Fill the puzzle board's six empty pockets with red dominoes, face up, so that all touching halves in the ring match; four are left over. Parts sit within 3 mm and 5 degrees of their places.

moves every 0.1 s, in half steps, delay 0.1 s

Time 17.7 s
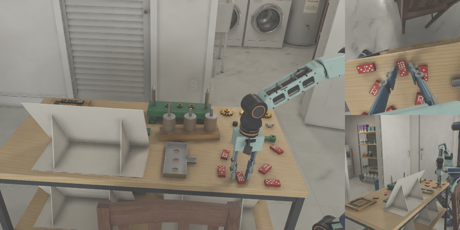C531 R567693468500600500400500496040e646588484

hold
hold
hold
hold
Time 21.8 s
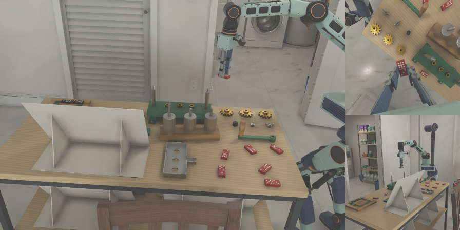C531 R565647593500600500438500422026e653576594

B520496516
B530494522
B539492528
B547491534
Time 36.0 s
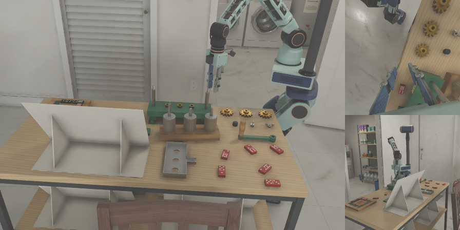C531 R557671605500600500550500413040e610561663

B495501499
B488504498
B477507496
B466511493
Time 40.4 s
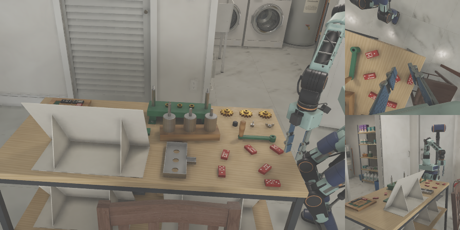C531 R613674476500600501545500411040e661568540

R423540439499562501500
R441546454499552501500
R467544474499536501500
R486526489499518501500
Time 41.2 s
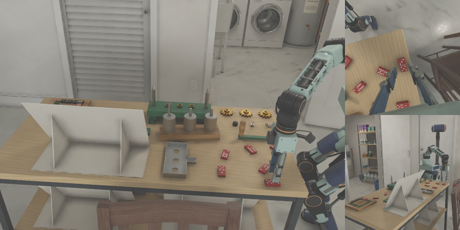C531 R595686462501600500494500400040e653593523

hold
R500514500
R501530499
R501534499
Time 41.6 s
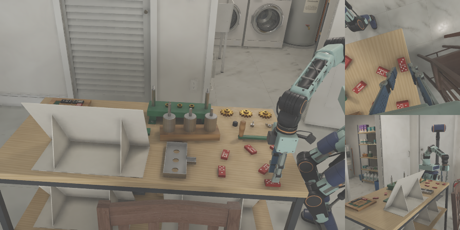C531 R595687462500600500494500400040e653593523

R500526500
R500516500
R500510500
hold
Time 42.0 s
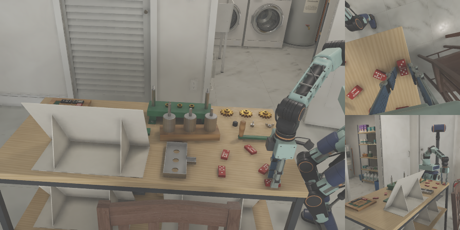C531 R595692462500600501494501400040e653595522

R500502500
R500500500499500499460
hold
hold
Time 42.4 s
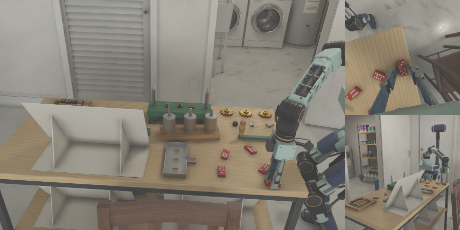C531 R595693461500600500494500400039e652596523

hold
hold
hold
hold
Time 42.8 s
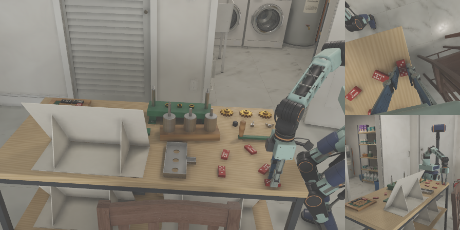C531 R595693462500600500494500400026e652596523

hold
R500476500500496500500
R500448503500490500500
R500420508500474500500
R503406514500456500500
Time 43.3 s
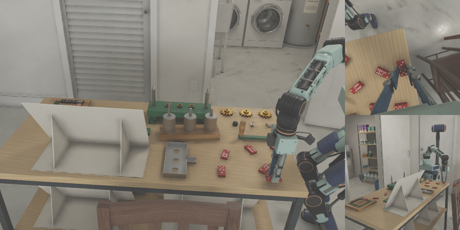C531 R595686462500600500500500400026e653593524

R503396520500448500500
R505392524501446501500
R505396524503448500500
R505402524501450499500
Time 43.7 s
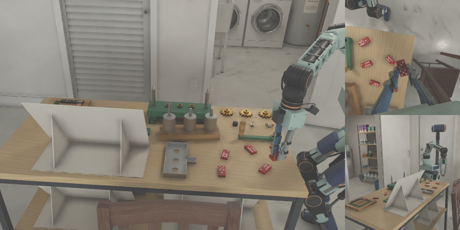C531 R596663466499600499538500408026e656581529

R503420523501460499500e502480521
R502438518501472499500e502488516
R502468507501486499500
hold
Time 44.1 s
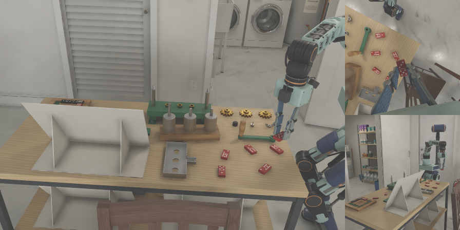C531 R597647470500600500561500421026e657575534

hold
hold
hold
B501497497
B502492492
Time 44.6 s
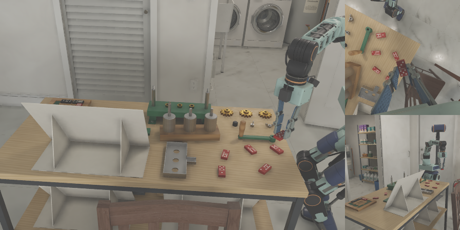C531 R597647470500600500562500421026e658576534

B504486487
B505480482
B507474477
B508470473
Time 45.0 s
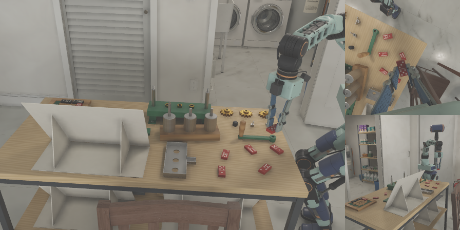C531 R592647483500600500558500419026e656576542

B509467470
B508466469
B509464467
B509465467
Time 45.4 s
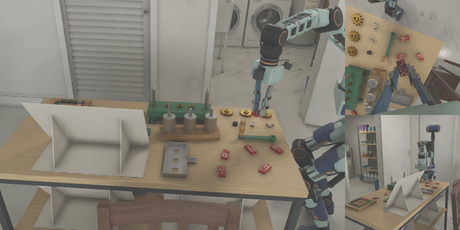C531 R586647511500600500550500414026e655576563

B509466468
B508468471
B507471473
B506475477
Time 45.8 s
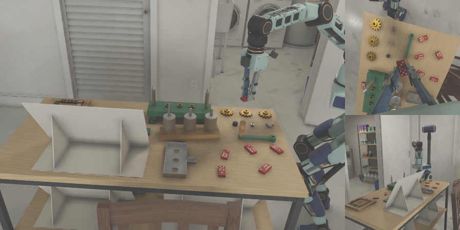C531 R581647540500600500542500409026e655576586

R500500500 B505480482
B504485487
B503491492
B502497497
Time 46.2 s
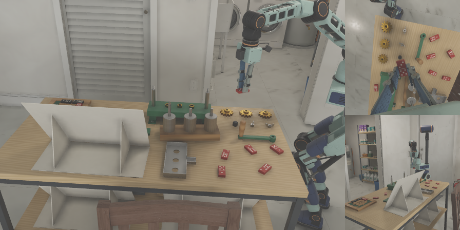C531 R580647557500600500537500407026e656576600

B507498501
B516496505
B527492508
B537488510
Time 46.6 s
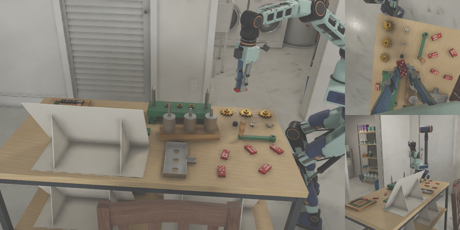C531 R577647559500600500538500408026e654576603

B545485512
B553484514
B558483515
B562481517
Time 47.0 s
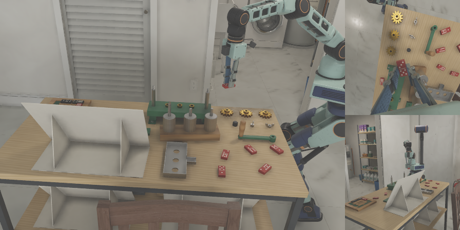C531 R565647569500600500542500409026e641576614

B564480518
B564480517
B562481516
B560482516
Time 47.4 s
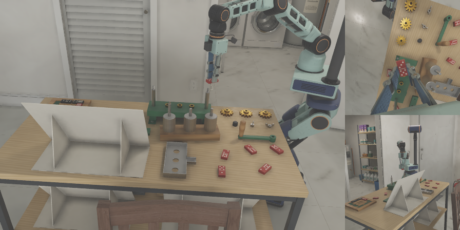C531 R547647581500600500546500411026e622576631

B555484515
B549485514
B541487512
B533490509
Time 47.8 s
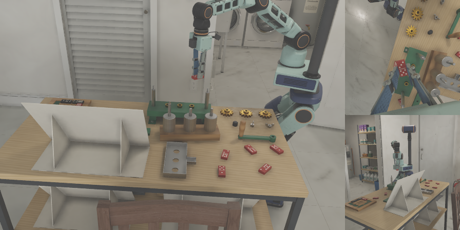C531 R532647590500600500550500413026e603576644

B523493506
B512496503
B505499502
B505501502
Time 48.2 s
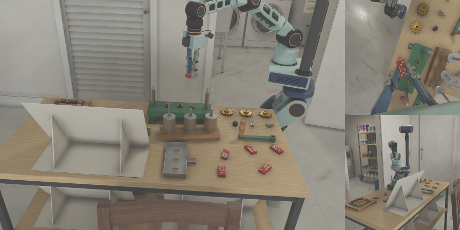C531 R527647594500600500552500414026e595576649

B511501503
B518502505
B525502507
B531503509
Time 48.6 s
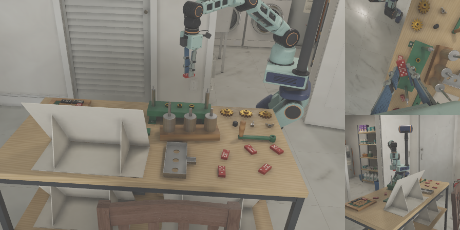C531 R522647593500600500553500415026e591575650

B536504511
B541505513
B546505514
B551505515
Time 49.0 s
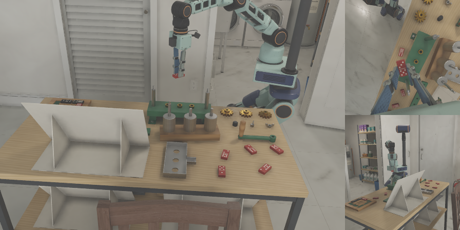C531 R509647592500600500556500417026e577576651

B556506517
B560507518
B563508519
B566508520
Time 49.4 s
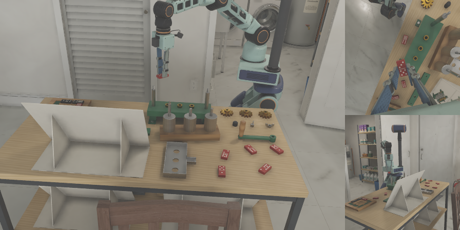C531 R490647590500600500560500420026e555575652

B568508521
B569508521
B571508521
B573509522
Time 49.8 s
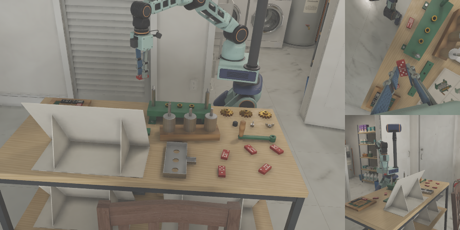C531 R466647586500600500565500424026e528576652

B573509522
B573509522
B572508522
B570508521
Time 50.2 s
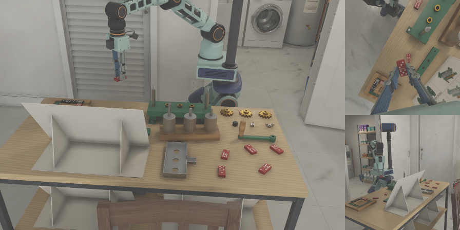C531 R441647580500600500570500428026e499576650

B567508520
B565508520
B562507519
B559507518
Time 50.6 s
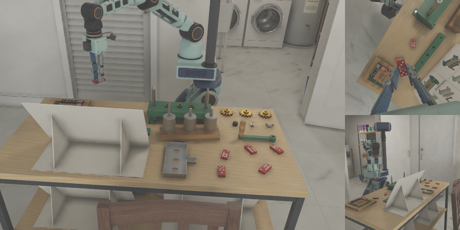C531 R419647573500600500574500433026e471576646

B556506517
B552506516
B546505514
B541505512
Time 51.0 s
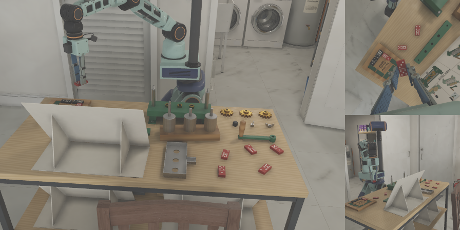C531 R401647566500600500577500436026e449576642

B536504511
B530503509
B524502507
B517502505
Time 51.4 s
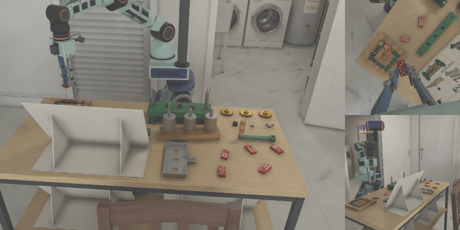C531 R390647561500600500579500439026e434576638

B512501504
hold
hold
hold
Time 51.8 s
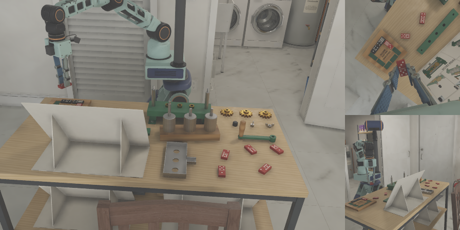C531 R387647560500600500580500440026e430576637

hold
hold
R502526510500488500500
R503558520500474500500
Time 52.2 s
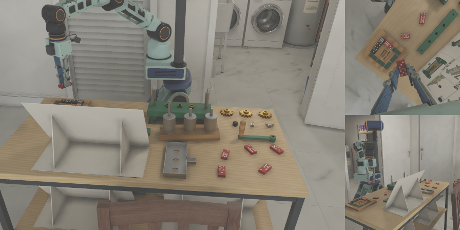C531 R387647560500600500580500440026e430576637

R502586530500462500500
R502600535500454500500
R503608537500450500500
R505608535500450500500
